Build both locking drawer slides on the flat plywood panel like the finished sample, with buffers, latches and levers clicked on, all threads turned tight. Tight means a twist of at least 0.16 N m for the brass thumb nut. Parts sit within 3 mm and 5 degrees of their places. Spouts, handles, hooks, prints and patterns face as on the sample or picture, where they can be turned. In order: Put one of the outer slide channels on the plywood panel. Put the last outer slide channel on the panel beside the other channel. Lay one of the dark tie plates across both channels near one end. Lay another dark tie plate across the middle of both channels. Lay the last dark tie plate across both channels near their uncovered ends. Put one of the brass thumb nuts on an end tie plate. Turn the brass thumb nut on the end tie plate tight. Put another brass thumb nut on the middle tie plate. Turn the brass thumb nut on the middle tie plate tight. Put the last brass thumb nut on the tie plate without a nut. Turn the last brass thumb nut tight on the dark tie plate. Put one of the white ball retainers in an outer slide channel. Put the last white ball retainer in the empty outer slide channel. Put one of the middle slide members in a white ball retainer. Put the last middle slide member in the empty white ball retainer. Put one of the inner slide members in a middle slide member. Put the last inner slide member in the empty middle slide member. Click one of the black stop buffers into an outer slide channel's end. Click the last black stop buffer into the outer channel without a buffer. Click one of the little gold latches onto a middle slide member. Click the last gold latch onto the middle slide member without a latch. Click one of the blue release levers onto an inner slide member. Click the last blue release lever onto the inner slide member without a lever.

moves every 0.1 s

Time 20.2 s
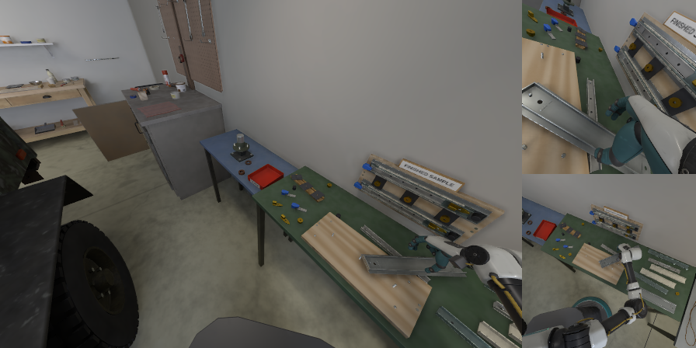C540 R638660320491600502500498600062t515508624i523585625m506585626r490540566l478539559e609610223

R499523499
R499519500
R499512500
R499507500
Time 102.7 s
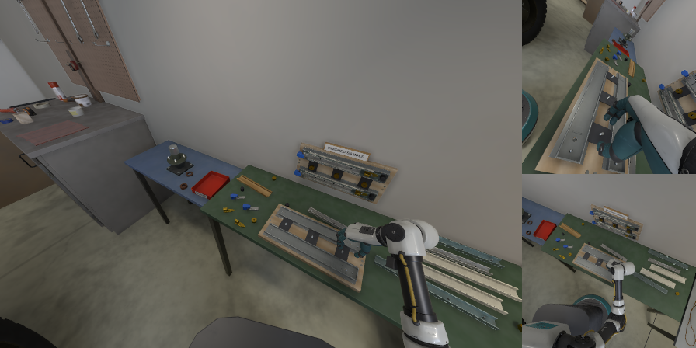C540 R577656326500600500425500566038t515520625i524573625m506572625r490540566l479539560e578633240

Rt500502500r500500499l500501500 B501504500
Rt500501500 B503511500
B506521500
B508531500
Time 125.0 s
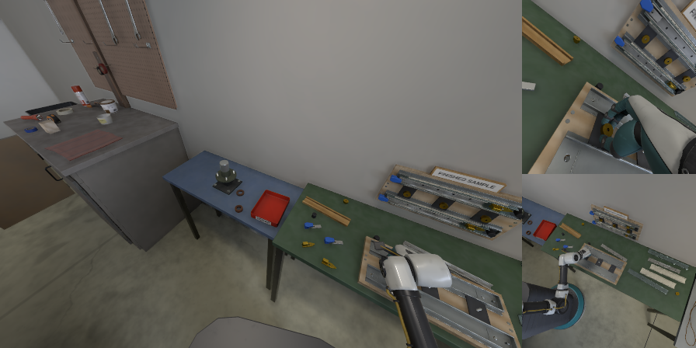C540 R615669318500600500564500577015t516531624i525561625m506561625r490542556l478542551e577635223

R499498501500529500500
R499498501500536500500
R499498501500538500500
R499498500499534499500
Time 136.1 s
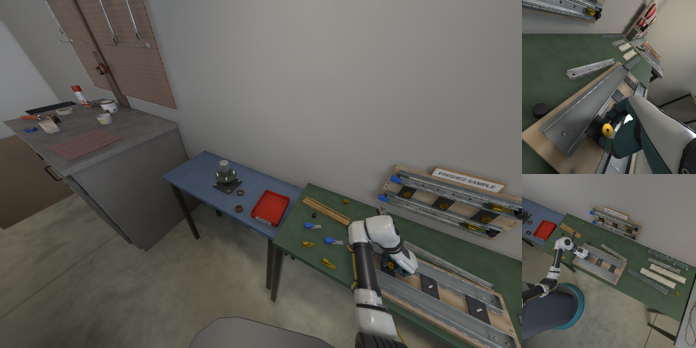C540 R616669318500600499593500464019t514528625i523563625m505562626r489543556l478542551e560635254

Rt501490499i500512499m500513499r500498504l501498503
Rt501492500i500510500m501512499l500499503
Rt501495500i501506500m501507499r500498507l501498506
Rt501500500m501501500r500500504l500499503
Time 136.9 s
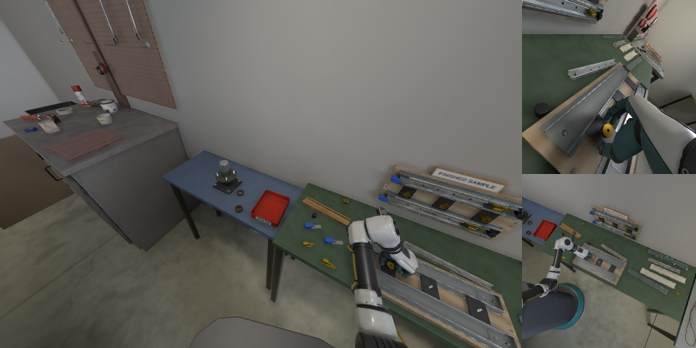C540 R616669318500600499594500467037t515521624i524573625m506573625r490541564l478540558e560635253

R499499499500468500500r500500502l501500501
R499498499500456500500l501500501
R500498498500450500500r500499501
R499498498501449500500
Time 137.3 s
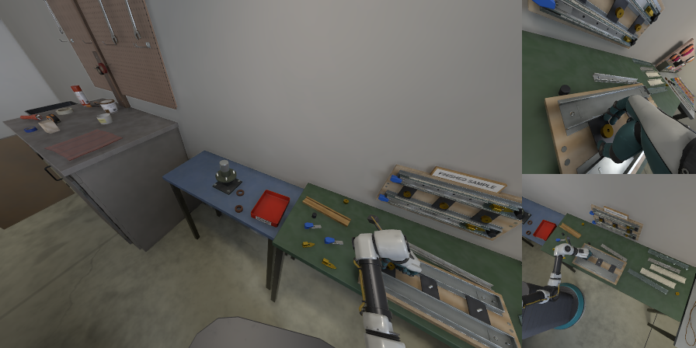C540 R616669318500600499599500510037t515521624i524573625m506573625r490541565l479540559e563638240

R499498499501448500500
R499498500501448501500
R499498501500448501500
R499498500500448501500i500501500
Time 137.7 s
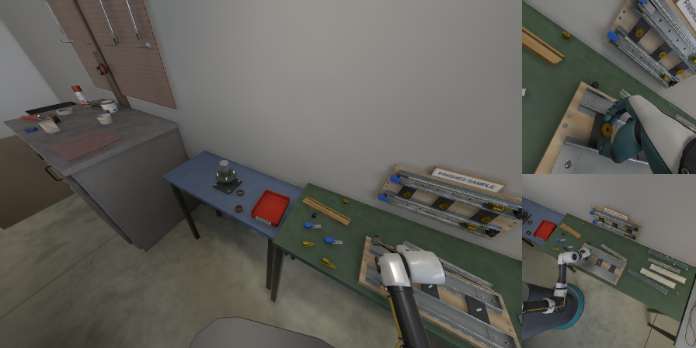C540 R616669318500600499563501578037t515521624i524572625m506573625r490540566l479540559e577635224

R499498500500448500500
R499499500500448501500l500499501
R499499500500449501500
R500498500500450501500
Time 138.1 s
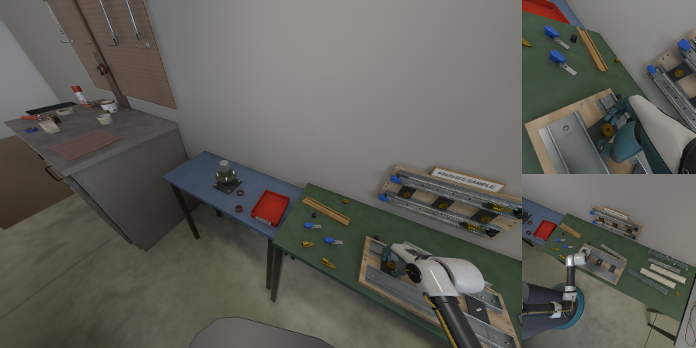C540 R615669318501600499507501600036t515521624i524573625m506572625r490540566l478539559e595624218

R500498500500450501500
R500498501500451501500
R499498501500453502500
R498497501500457502500
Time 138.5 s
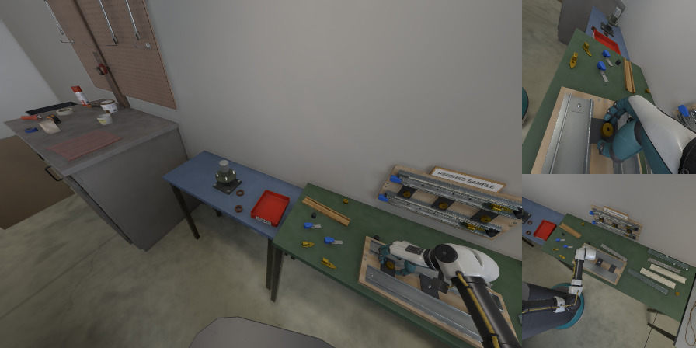C540 R615669318501600499444501583037t515521624i524573625m506573625r490540566l478539560e601619228

R498497500500466501500
R499498500500478500500
R499498499500489500500
R499498499
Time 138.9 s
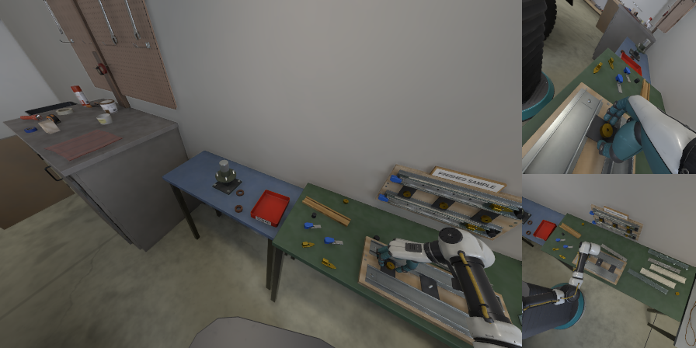C540 R615669318500600500415500553037t515521624i524573625m506573625r490540566l478539560e600618238

R499498499500499500500
hold
hold
Rt500504500i500496500m500495500
hold
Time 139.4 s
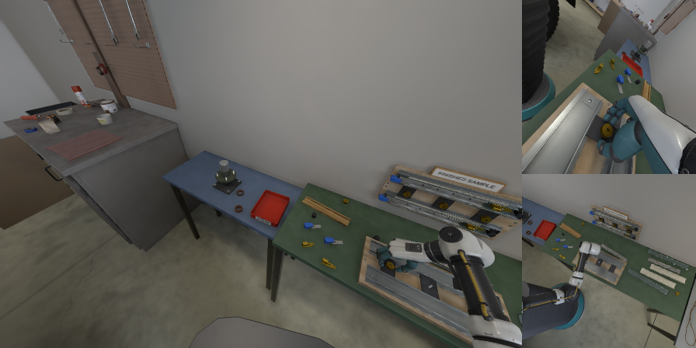C540 R615669318500600500415500552036t515522624i524572625m506572625r490540566l478539560e600618239

Ri500496500m500495500
Rt500503500i500496500m500495500
Rt500503500i500496500m500495500
Ri500496500m500495500
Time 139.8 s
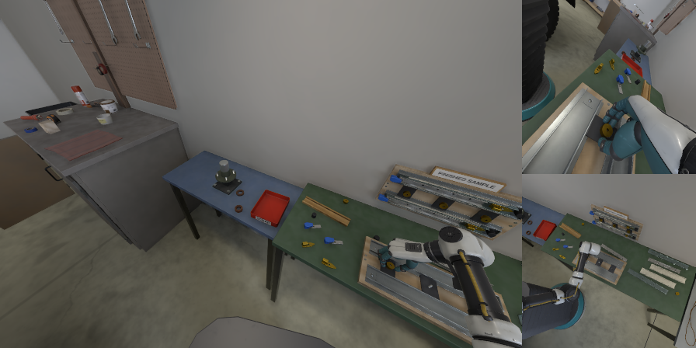C540 R615669318500600500415500552026t516525624i524567625m506566625r490540566l478539560e600618239

Rt499503500i500496500m500495500
Rt499503500i500496500m500495500
R499499499t500504500i500496500m500500499
Rt500499500i500495500m500501499
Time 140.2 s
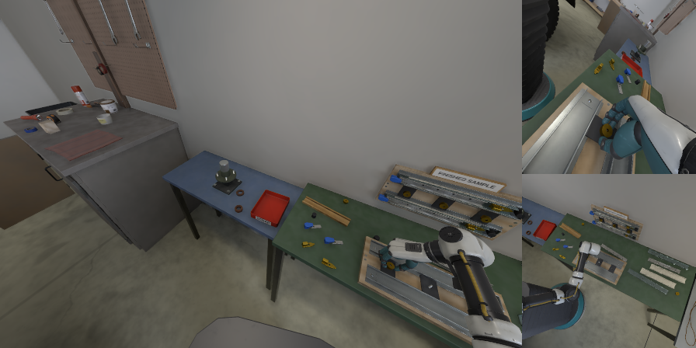C540 R615669318500600500415500552020t515528624i524562625m506562626r490540566l478539560e600618239

Rt500504500i500499500m500496499
Rt501516495i499493497m499489496r500500498l501501498
Rt502526491i498489495m499485494r500500497
Rt502526490i498488495l501501497
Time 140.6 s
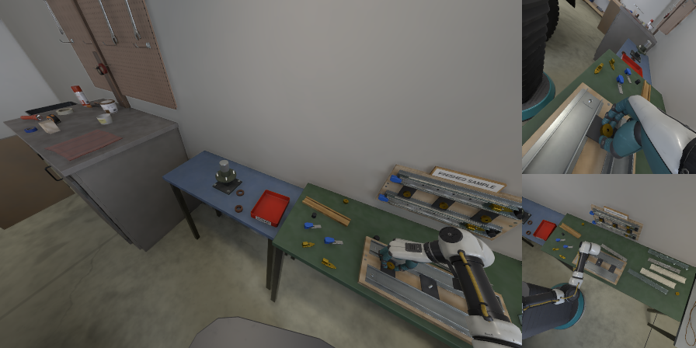C540 R615669318500600500415500552017t516530624i524561625m506561625r490540564l479539558e600618239

R499498500500503500500t502523491i498489496r500500497l501500497
R499498500500512500500t502522492r500500497
R499498500500524499500l500500498
R499498499500538499500r500500497l500500498
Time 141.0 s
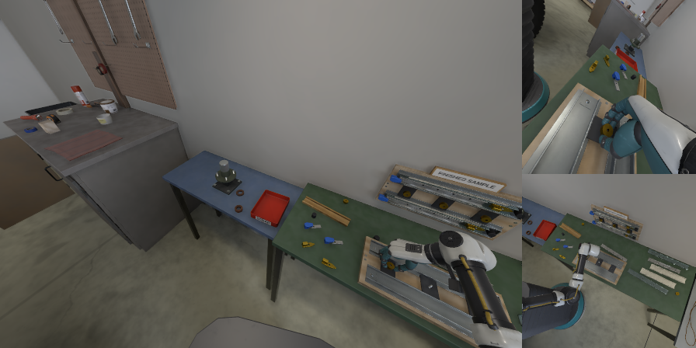C540 R615669318500600499423500564016t516530624i524561625m506561625r490540561l479539555e601618234

R500498499500547499500
R500498499500550500500t502526490i498488496m499485494r500501497l500501498
R499498500501550500500t503530488i497486495m499483492l500501498
R499498500501550499500t503532486i497485494m499481491r500501498
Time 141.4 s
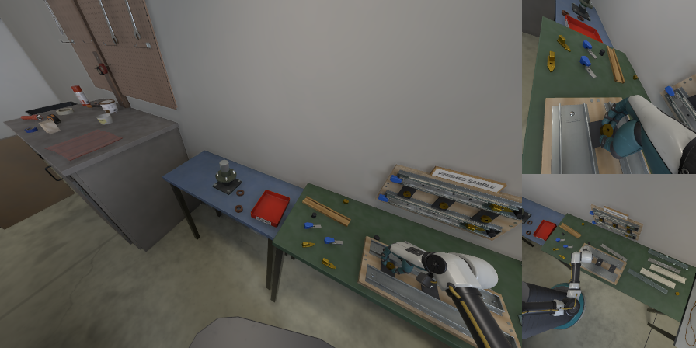C540 R615669318500600499477501597016t514531624i524560625m506562626r490541558l478540553e599621219

R499498500500549499500t504528489i498487495m499483492r500501498l500501498
R500498500500546499500t504522492i499491497m499486494
R500498500500540499500t506525490i498489496m499484492r500501499
R500498500500531499500t508528488i497488495m500483492r500502499
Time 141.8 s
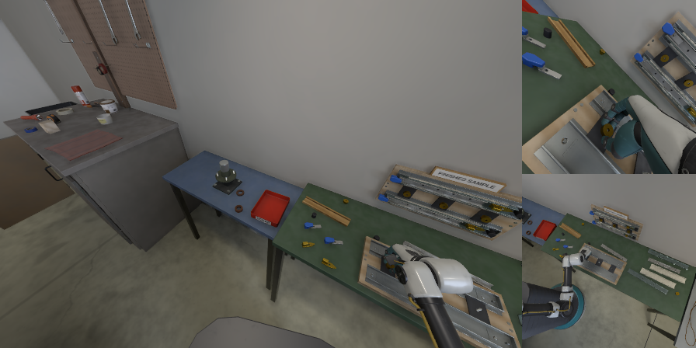C540 R615669318500600500537500593014t511531623i525560625m505561625r490542556l478541551e586630218

R500498500500522499500t509531486i496486494m500482491
R500498500500512500500t510531487
R500498500499505500500
Rt512530487
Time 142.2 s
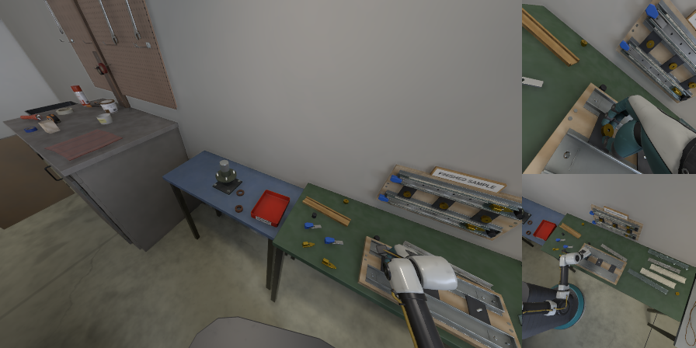C540 R615669318500600500554500584013t510532623i524559624m504561625r490543556l478541551e580634221

hold
hold
R501498500500506499500t512535483i496483493m501480490
R501498500500515499500t512536482m501479489
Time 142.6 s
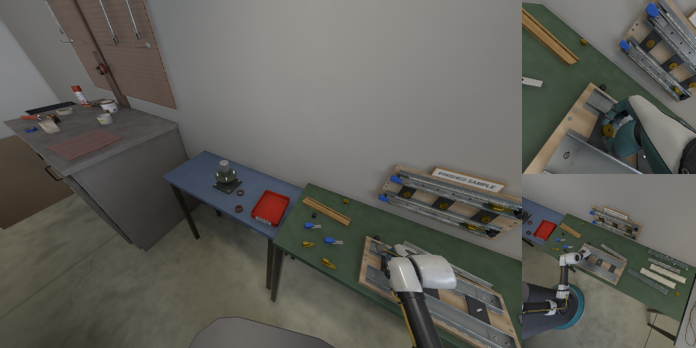C540 R615669318500600500556500583014t511532623i524559624m504561625r490543556l478541551e579634222

R501498500500527499500i496482492
R501498500499538500500t512537481
R501498499499543500500
R501498499499542499500
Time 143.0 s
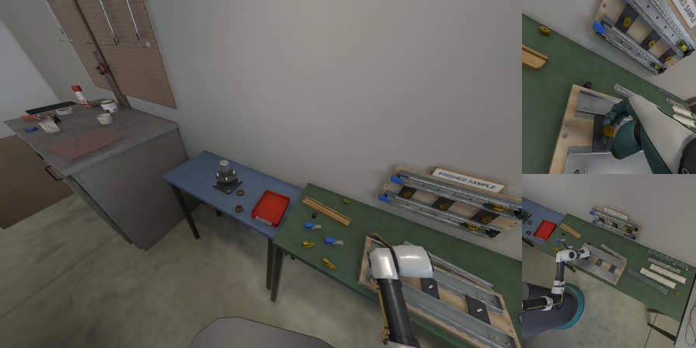C540 R615669318499600500586501551014t511532623i522560625m503560625r490543556l478541551e569638231

R500498499499535499500
R500498498499526499500
R500498497499516500500t517537481i498483493
R500498496499508500500
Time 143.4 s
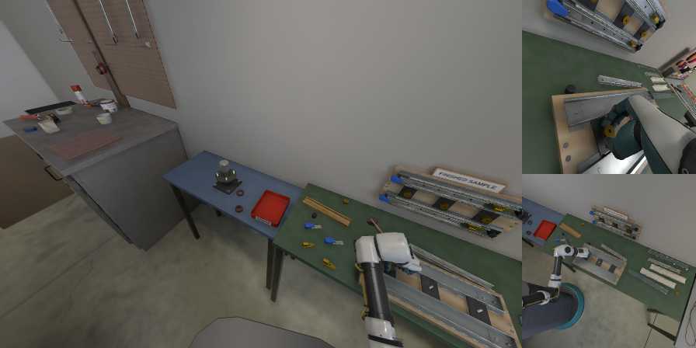C540 R615669318500600500599500517013t506532623i522558624m503561626r490543556l478541551e562638240

Rt520538481i498485493m502478488
hold
hold
Rt516528489i497489495m503484492
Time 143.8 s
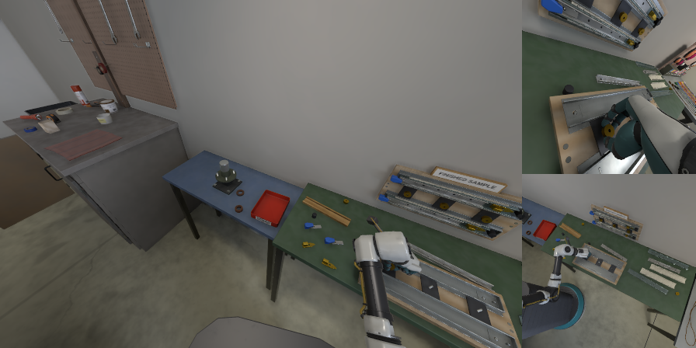C540 R615669318500600500599500515012t507532623i524558624m502561625r490543556l478541551e562638240

Rt505508498i499497499m501495498
Rt500499500i500501500m500501500
Rt500497500i500503500m499503500
R500498497t501494500i500505500m499505500
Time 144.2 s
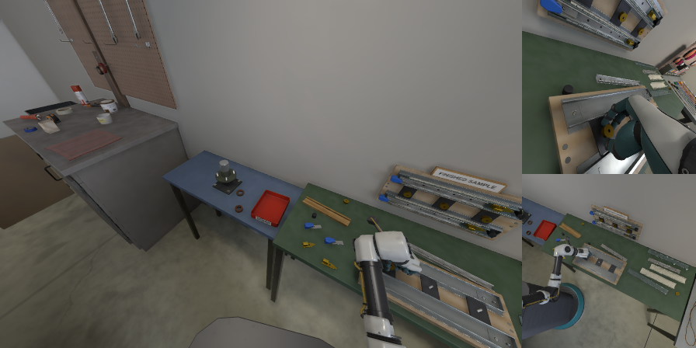C540 R616669318500600500599500515017t506530623i524561625m503563626r490543556l478541551e562638241

Rt505490500i500511500m501510499r500499502l501498503
Rt507492501i500513501m502507500r500498506l501498505
Rt506496501i499508501m503504500r500498505l500499504
R499497500t504500501r500497504l500500502
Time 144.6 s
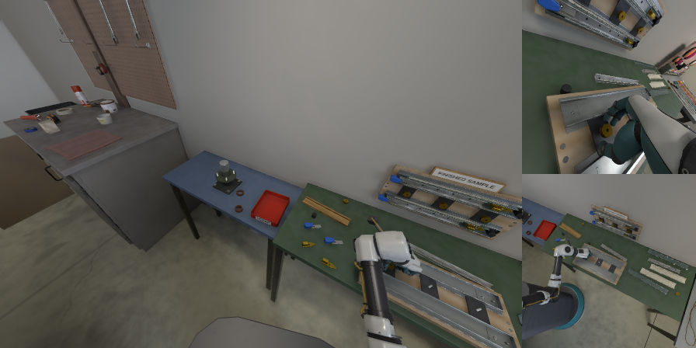C540 R616669318500600499599500514035t512521623i524572625m504571625r490541559l479539554e562638241

R499491500i500499500m502500500r500498504l500500502
R499483500i500499500
R499474500
R499470500t501500500r500500502l500500502
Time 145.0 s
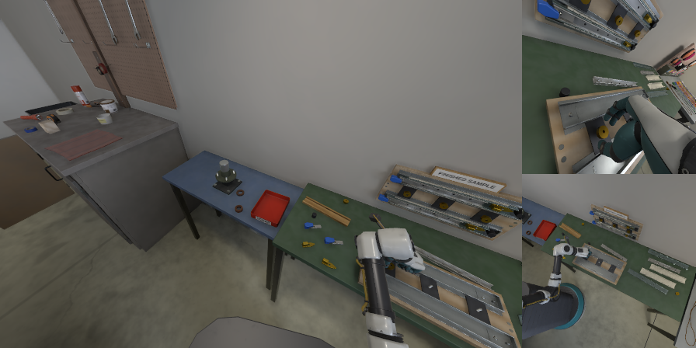C540 R616665318500600499599500514035t514522624i524572625m506571625r490539564l478539557e563638242

R499473500r500501501
R499482500r500501501
R499491500r500501501l501500502
R499496500l501500501
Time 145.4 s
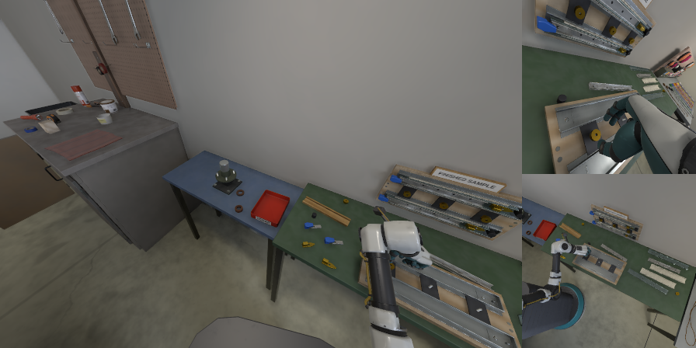C540 R616656318500600499599500514035t515522624i524572625m506571625r490540565l478539559e564637244

hold
hold
R500498510501500500500m500501500
R502498522503500500500
R504498540504500500500
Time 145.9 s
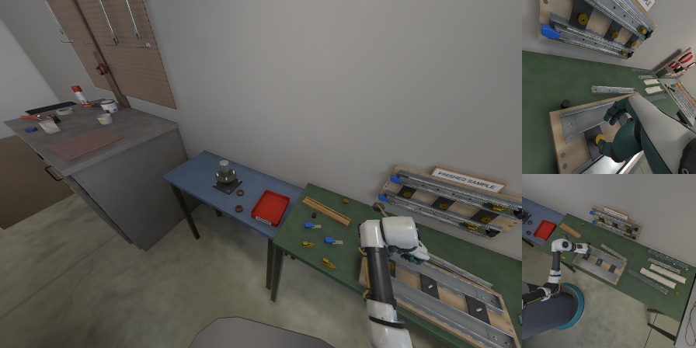C540 R616656323500600502599500514035t515522624i524572625m506572626r490540566l479539559e564636248

R506499552505500501500
R507499560506500501500
R507499560507500500500
R506498556506500500500
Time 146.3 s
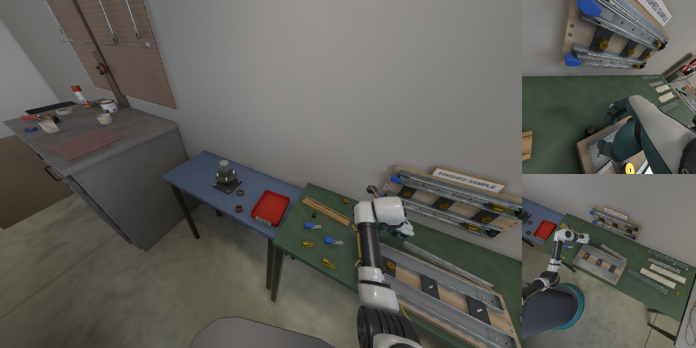C540 R619656343499600508599500514035t515522624i524572625m506572626r490540566l479539559e563629264

R505497549506500500500
R503497536
R501498522503500500500
R500498509
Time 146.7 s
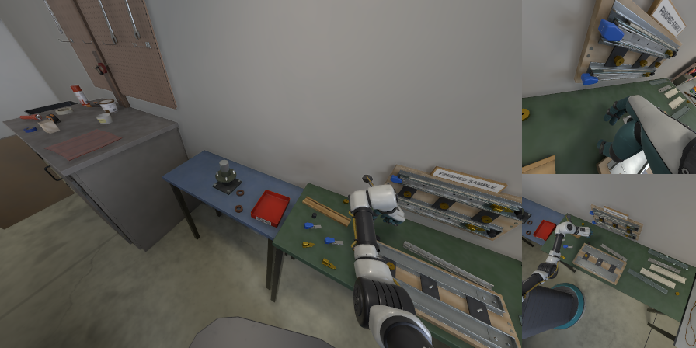C540 R621656359498599513599500514035t515522624i524572625m506572626r490540566l479539559e563620276

R500498502
hold
hold
B503498505
B511494517
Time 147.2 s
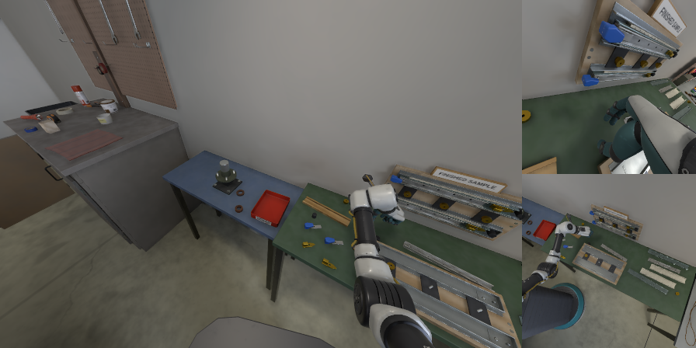C540 R621656360498599514599500514035t515522624i524572625m506572626r490540566l479539559e564620277

B522489533
B531485545
B533483549
B529485542
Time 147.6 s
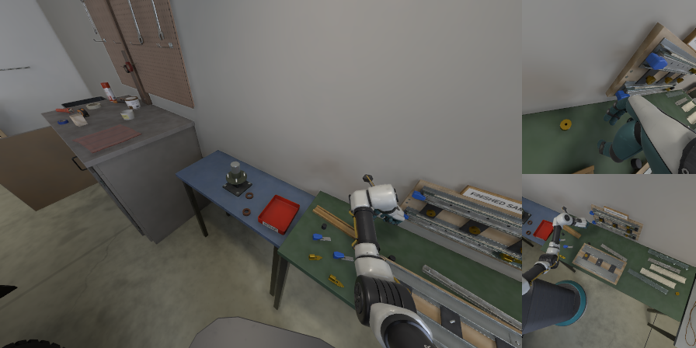C540 R622656361498599514599500514035t515522624i524572625m506572626r490540566l479539559e565619281

B519490529
hold
hold
hold
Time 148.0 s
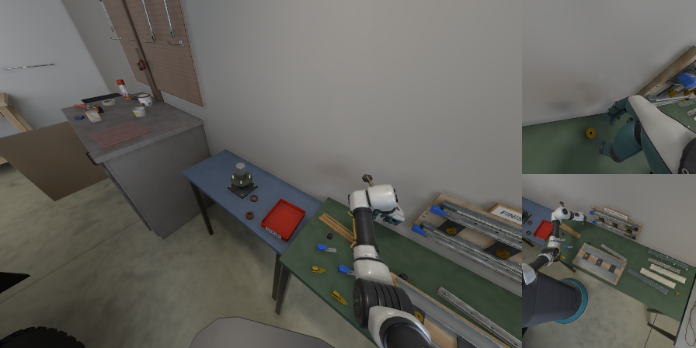C540 R619657358498599513599500514035t515522624i524572625m506572626r490540566l479539559e561621273

hold
hold
hold
hold
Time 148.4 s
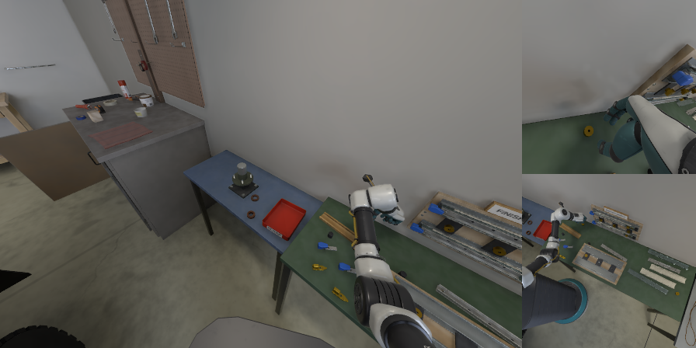C540 R621656360498599514599500514035t515522624i524572625m506572626r490540566l479539559e564620277

hold
hold
hold
hold
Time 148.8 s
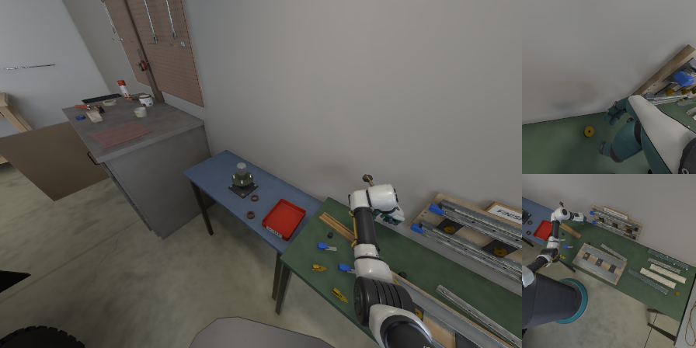C540 R621656359498599514599500514035t515522624i524572625m506572626r490540566l479539559e564620276

R501506507
R502515514
R502527513
R500532508
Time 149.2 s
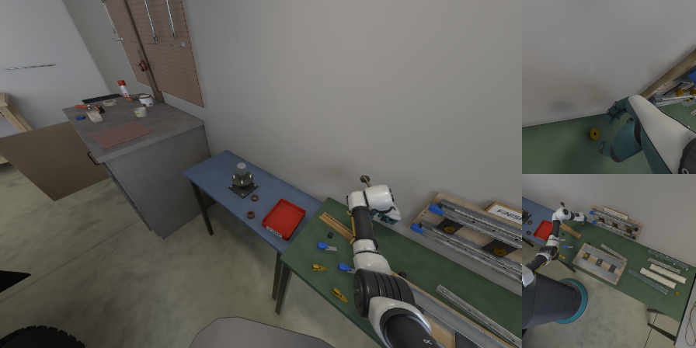C540 R622662363498599513599500514035t515522624i524572625m506572626r490540566l479539559e564616280

R499532502
R498526500
R499518499
R499510499
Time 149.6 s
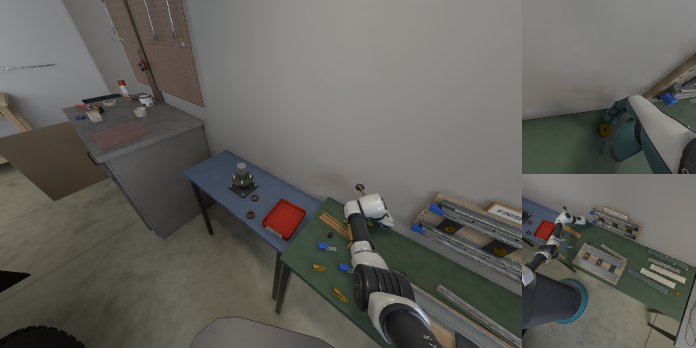C540 R622673364498599513599500514035t515522624i524572625m506572626r490540566l479539559e563615281

hold
hold
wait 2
R499499500t500504500i500495500m500495500
R499499501
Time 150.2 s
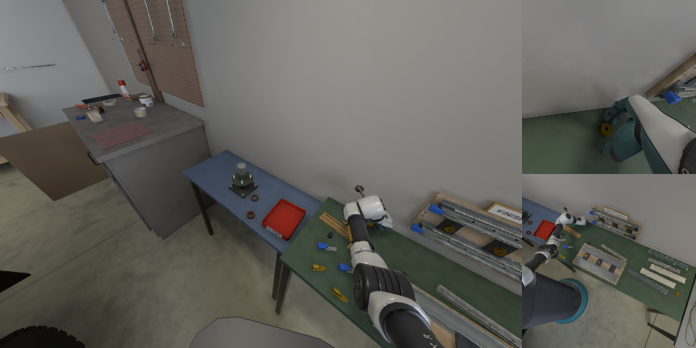C540 R622675364498599514599500514034t515523624i524571625m506571625r490540566l479539559e564615282

Rt500504500i500495500m500495500
Rt500504500i500495500m500495500
R499499499i500495500m500495500
Rt500503500i500495500m500495500
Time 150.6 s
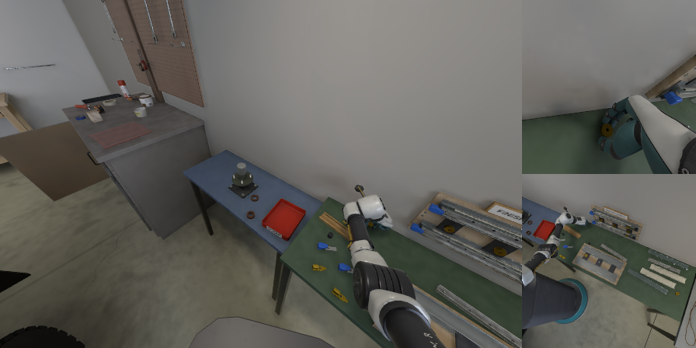C540 R622675365498599514599500514023t515527624i524565625m506566625r490540566l479539559e564614282

Rt500504500i500495500m500495500
Rt500499500i500500499m500495500
Ri500501500m500498500
Rt500508498i499496499m500498499r500500499
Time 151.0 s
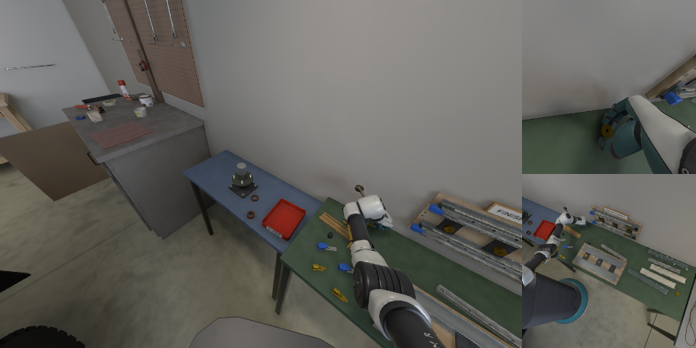C540 R622675365498599514599500514021t515526625i524563625m506561625r490540566l479539559e564614282

Rt501517495i499491498m499495497r500500497l500500497
R498498499t502522493i498489496m499492496
R498495498t502520494r500500497
R498491497i498489497r500500497l501500498
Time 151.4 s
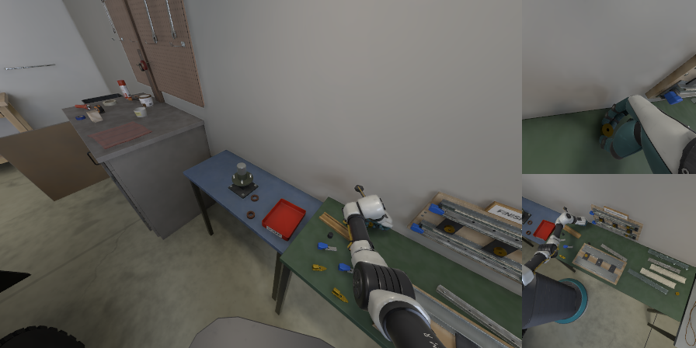C540 R622675364498599513599500514016t515530624i524561625m506561625r491540563l479539557e564614282

R499486498m500492497l501501498
R499483498r500500497l501501498
R500482496i498489496r499500497l500500498
R500482493
